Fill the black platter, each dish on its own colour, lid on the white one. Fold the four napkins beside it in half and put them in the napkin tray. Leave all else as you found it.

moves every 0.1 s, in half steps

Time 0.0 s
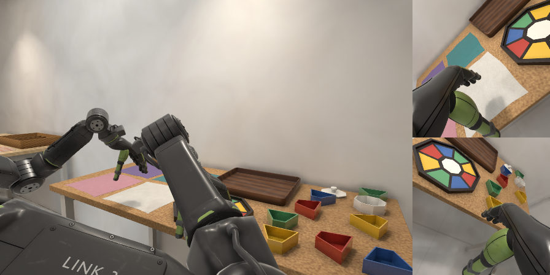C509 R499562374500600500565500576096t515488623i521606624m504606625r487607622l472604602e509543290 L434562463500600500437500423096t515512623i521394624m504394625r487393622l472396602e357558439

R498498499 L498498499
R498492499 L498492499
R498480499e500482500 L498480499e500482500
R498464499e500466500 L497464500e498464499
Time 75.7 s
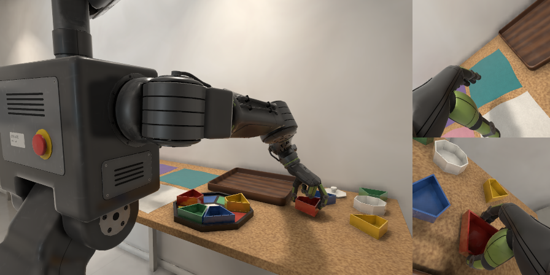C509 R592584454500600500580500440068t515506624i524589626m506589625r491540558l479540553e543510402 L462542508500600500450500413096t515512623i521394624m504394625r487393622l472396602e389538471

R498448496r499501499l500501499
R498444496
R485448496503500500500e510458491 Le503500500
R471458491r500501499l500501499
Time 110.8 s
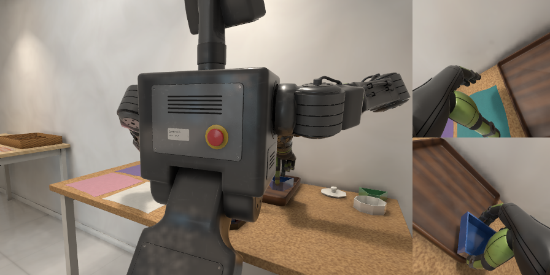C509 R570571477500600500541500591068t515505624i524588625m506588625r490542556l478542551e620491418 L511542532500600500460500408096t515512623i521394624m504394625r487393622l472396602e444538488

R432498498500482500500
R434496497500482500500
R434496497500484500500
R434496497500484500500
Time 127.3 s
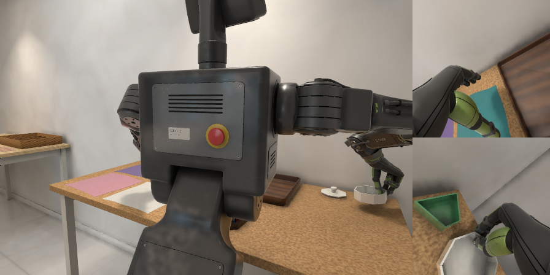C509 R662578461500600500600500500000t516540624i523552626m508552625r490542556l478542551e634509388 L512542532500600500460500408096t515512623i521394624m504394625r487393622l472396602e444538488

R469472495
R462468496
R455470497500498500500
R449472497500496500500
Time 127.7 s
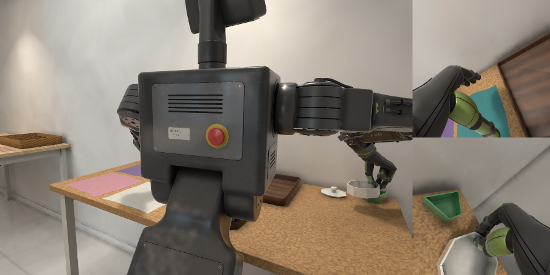C509 R654572461500600500600500501000t516540624i523552626m508552625r490543556l478542551e634507386 L512542532500600500460500408096t515512623i521394624m504394625r487393622l472396602e444538488

R446478496500494500500
R445486498500492503500
R442492500500490503500
R442496500498490501500
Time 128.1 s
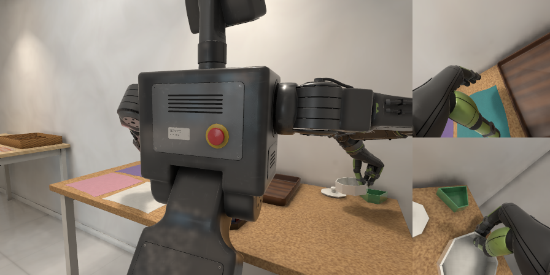C509 R644570461500600500600500506000t516540624i523552626m508552625r490543556l478542551e634506386 L512542532500600500460500408096t515512623i521394624m504394625r487393622l472396602e444538488

R442496500500490500500
R442498500501490502500
R440498502500488503500
R442496500500488503500e496496520
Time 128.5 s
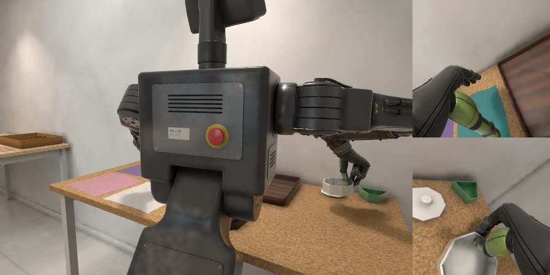C509 R630570461499600500599501515000t516540624i523552626m508552625r490543556l478542551e634507388 L512542532500600500460500408096t515512623i521394624m504394625r487393622l472396602e444538488

R442496500500490503500
R442496500498490501500
R443496502500488500500
R443496502501488502500
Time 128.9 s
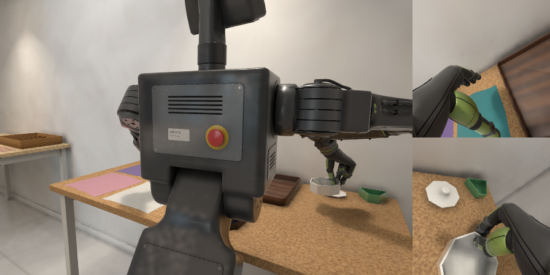C509 R618570462499600500597501523000t516540624i523552626m508552625r490543556l478542551e633506392 L512542532500600500460500408096t515512623i521394624m504394625r487393622l472396602e444538488

R442498500500490503500
R442498500500490503500
R442496500500490503500
R443496499498488501500
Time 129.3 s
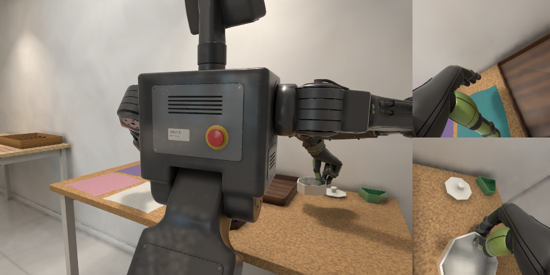C509 R607570462497600500595503530000t516540624i523552626m508552625r490543556l478542551e632507397 L512542532500600500460500408096t515512623i521394624m504394625r487393622l472396602e444538488

R442498500498488501500
R442498500500490503500
R442496500501490502500
R445496501500488500500
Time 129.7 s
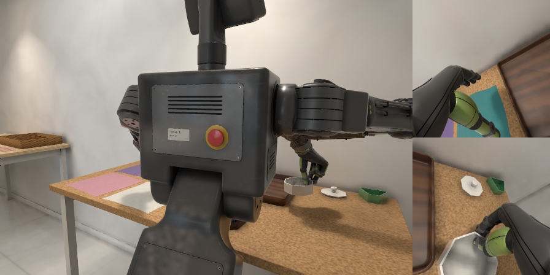C509 R594570463496600500592504538000t516540624i523552626m508552625r490543556l478542551e629509404 L512542532500600500460500408096t515512623i521394624m504394625r487393622l472396602e444538488

R445496501498488501500
R448498501500490503500
R465498499
hold
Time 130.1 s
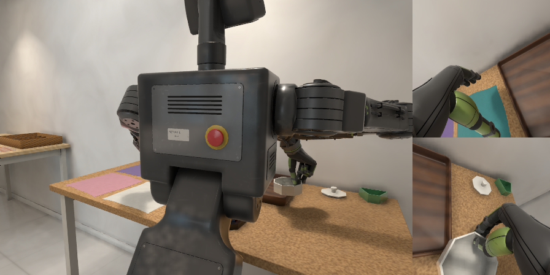C509 R585570463496600499590504544000t516540624i523552626m508552624r490543556l478542551e626510410 L511542532500600500460500408096t515512623i521394624m504394625r487393622l472396602e444538488

hold
hold
Rt505528486i497486494
hold
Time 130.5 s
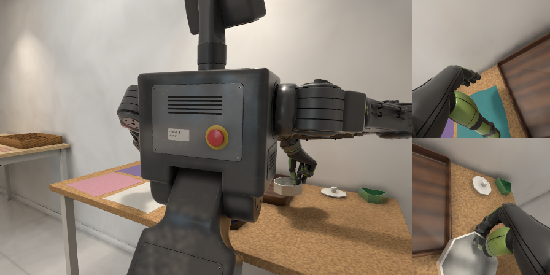C509 R585570463495600499590505544000t516540624i524552626m508553625r490543556l478542551e626510410 L511542532500600500460500408096t515512623i521394624m504394625r487393622l472396602e444538488

hold
R502498499
hold
hold
hold
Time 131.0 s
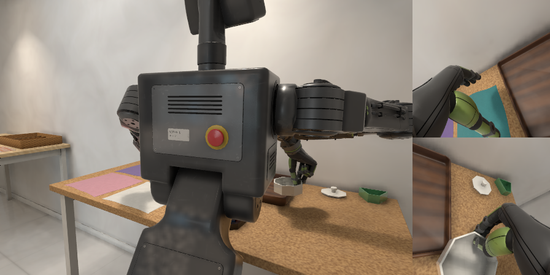C509 R585570463495600499590505544000t516540624i524552626m508553625r490543556l478542551e626510410 L511542532500600500460500408096t515512623i521394624m504394625r487393622l472396602e444538488

R475498498500494500500
R452498500500490500500e481496536
R440496502500488500500e476486545
R442496500498490501500e470480548
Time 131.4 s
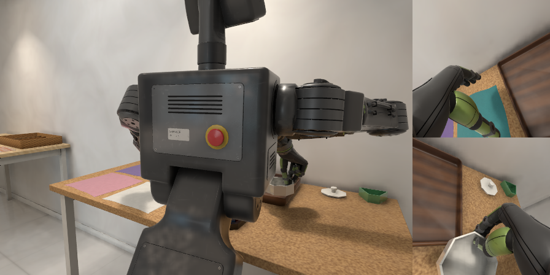C509 R576570464496600499587505550000t516540624i524552626m508553625r490543556l478542551e623509416 L511542532500600500460500408096t515512623i521394624m504394625r487393622l472396602e444538488

R442498500498490501500e471476546
R442496500500488503500e467476545
R443496499500488503500e465484542
R443498499498490501500e463484543
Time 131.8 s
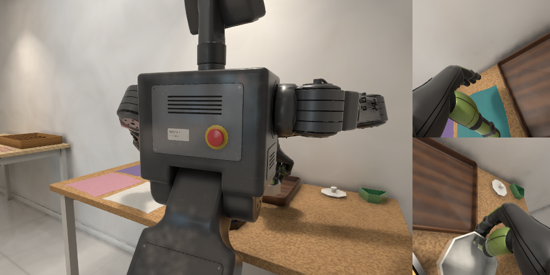C509 R563570464494600498582506556000t516540624i524552626m508553625r490543556l478542551e616504426 L511542532500600500460500408096t515512623i521394624m504394625r487393622l472396602e444538488

R445498501498490501500e459480544
R445496501500490503500e458484537
R445496501501490502500
R445498498498488501500
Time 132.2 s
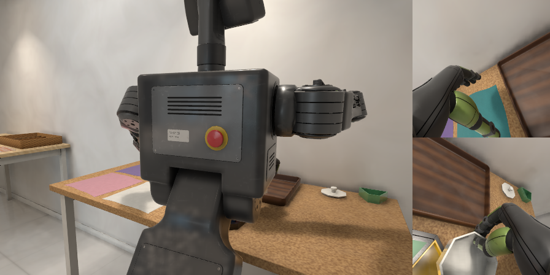C509 R551570465494600497578506563000t516540624i524552626m508553625r490543556l478542551e607502435 L511542532500600500460500408096t515512623i521394624m504394625r487393622l472396602e444538488

R443496499498488501500e461520529
R445498501500488503500
R445498501500490503500
R445496501500490503500
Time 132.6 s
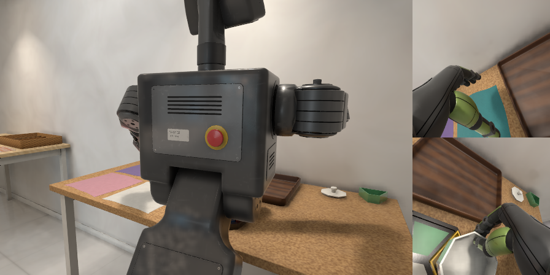C509 R539570465493600496572508569000t516540624i524552626m508553625r490543556l478542551e598505441 L511542532500600500460500408096t515512623i521394624m504394625r487393622l472396602e444538488

R443496499501490502500
R445498498500488500500
R446498499498488501500
R445498501500490503500
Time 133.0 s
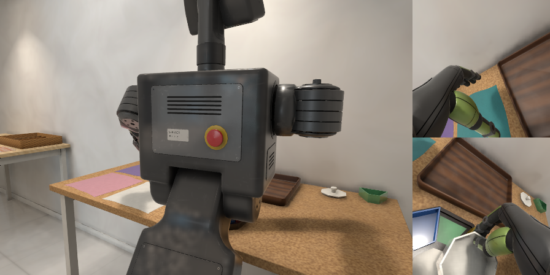C509 R527570466493600495566508574000t516540624i524552626m508553625r490543556l478542551e588505446 L511542532500600500460500408096t515512623i521394624m504394625r487393622l472396602e444538488

R446498499500490503500
R446500499498490501500e461526513
R456508498498490501500i497487494m497489494e468544506
R467516499e477550501
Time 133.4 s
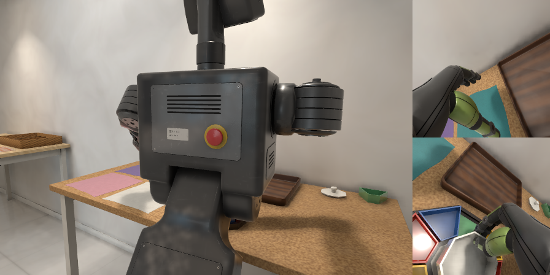C509 R516572466493600494561509579000t516540624i525552626m505553625r490543556l478542551e579510449 L511542532500600500460500408096t515512623i521394624m504394625r487393622l472396602e444538488

R483520499501496502500m499490495e487542498
R496518498i496489495m501493497e496530495
R502512496e502518496
Ri496488495m499490495e503508497
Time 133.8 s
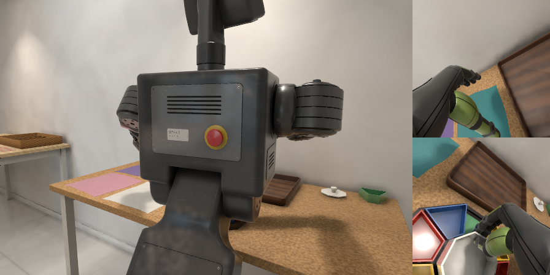C509 R515575466493600494560509580000t516541624i525553626m505554625r490543556l478542551e578517448 L511542532500600500460500408096t515512623i521394624m504394625r487393622l472396602e444538488

hold
hold
hold
R500500497499502498500t504527487m501491496e496512498
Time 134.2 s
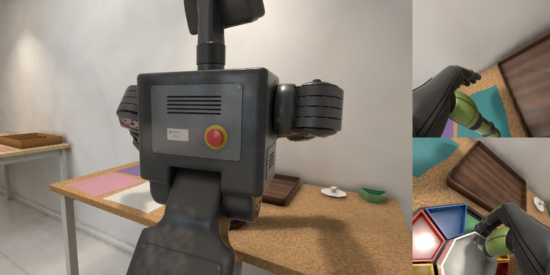C509 R515575466493600494560509580000t516541624i526553626m505553625r490543556l478542551e578518448 L511542532500600500460500408096t515512623i521394624m504394625r487393622l472396602e444538488

R500504497e496524495
R500508497497502497500e493526495
R500510497m499489494e495518497
R500508497e496510498
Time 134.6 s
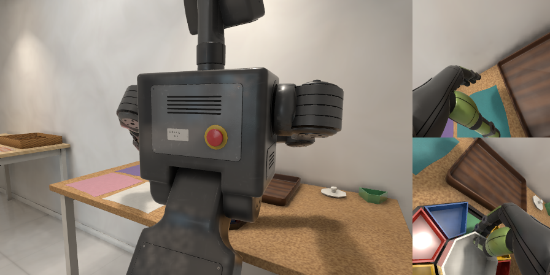C509 R515578466495600493561509579000t516541624i526552626m506553625r490543556l478542551e577522447 L511542532500600500460500408096t515512623i521394624m504394625r487393622l472396602e444538488

R502508496e497510497
R502508496e499514496
R500510497e498518494
R502510499e499520493
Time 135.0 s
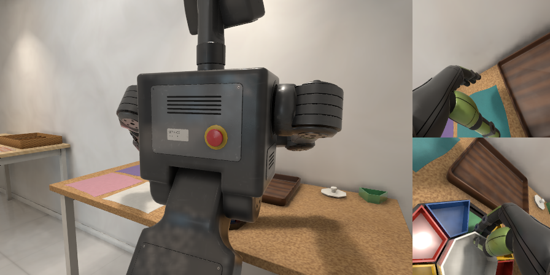C509 R514580466495600493561509579000t516540624i526552626m505553625r490543556l478542551e577525447 L511542532500600500460500408096t515512623i521394624m504394625r487393622l472396602e444538488

R502508499e499520493
R502508499i495487495m500490496e500516494
R500510497
R500508497500500500500
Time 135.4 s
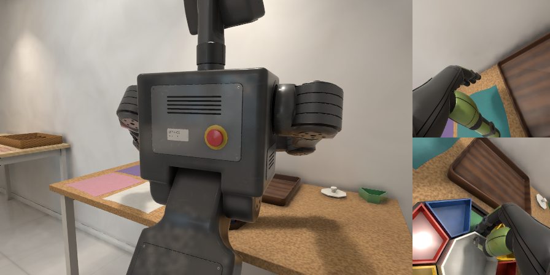C509 R515583466495600493561509579000t516540624i525552626m506553626r490543556l478542551e577529445 L511542532500600500460500408096t515512623i521394624m504394625r487393622l472396602e444538488

R500508497i495486494m499489494
R500508497
R500510497
R500510497e499518493
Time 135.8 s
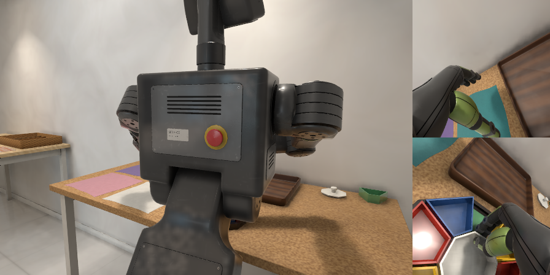C509 R514585466495600493561509579000t516540624i524553626m505553625r490543556l478542551e577530445 L511542532500600500460500408096t515512623i521394624m504394625r487393622l472396602e444538488

R500508497i496485493m500491496e499524490
R502506499e499522490
R502506499e500514494
R502504499i498484493m499490495e500506497
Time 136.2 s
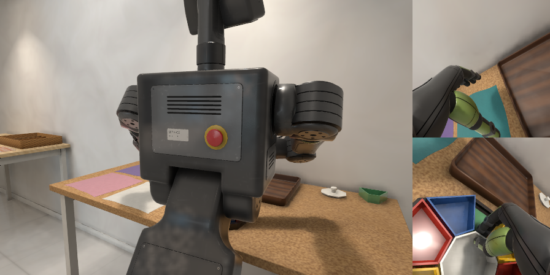C509 R515587466495600493561509579000t515540624i521553626m506553625r490543556l478542551e576534443 L511542532500600500460500408096t515512623i521394624m504394625r487393622l472396602e444538488

R502502496e500504497
hold
hold
Rt504527487i499483493m500492496
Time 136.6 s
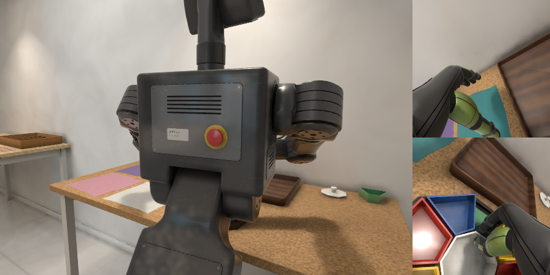C509 R515587466495600493561509579000t515540624i521553626m505553625r490543556l478542551e577535443 L511542532500600500460500408096t515512623i521394624m504394625r487393622l472396602e444538488

R502498499t504525489
Rt501512496i498493497m500496498
Rt499500500i495502500m500500499
Rt499499499i496505500m500502500
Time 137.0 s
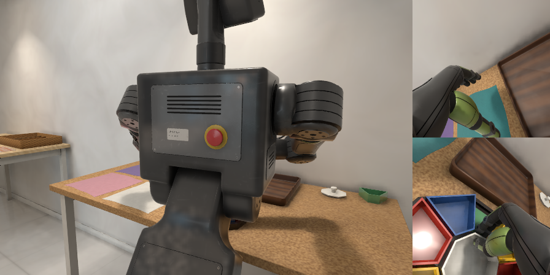C509 R515587466495600492561509579000t515538625i522553626m505554625r490543556l478542551e577534443 L511542532500600500460500408096t515512623i521394624m504394625r487393622l472396602e444538488

Rt500497499i497506500m500504500
Rt500490499i499513500m500512500r500498502l500499501
Rt500489500i501511500m501511500r500498506l500499503
Rt500493501i502506500m501507500r500500505l500499503
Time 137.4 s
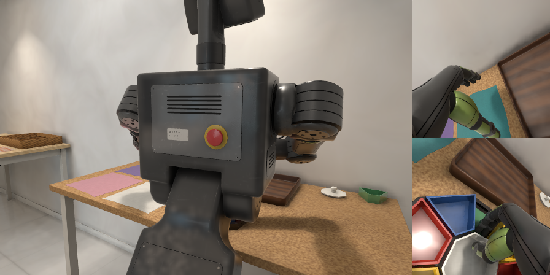C509 R515587466495600492561509579022t515528624i521565626m505565625r490541560l478541553e577534443 L511542532500600500460500408096t515512623i521394624m504394625r487393622l472396602e444538488

Rt500498501i502501500r500500503l501499505
Rr500500502
Ri501500500r500500502l500500503
Rr500500502l500500502
Rr500500502
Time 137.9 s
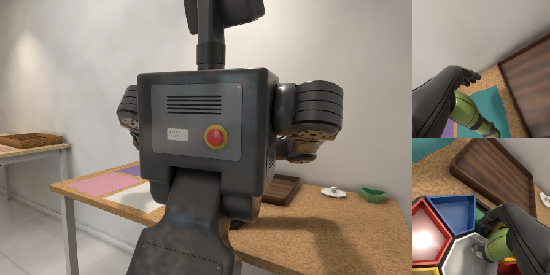C509 R515587466495600492561509579023t515528625i523565626m506566625r490541563l478540558e577534443 L511542532500600500460500408096t515512623i521394624m504394625r487393622l472396602e444538488

Rr500500502
R500484497l501500501
R500466497r500499501
R503448497r500499501l500499501
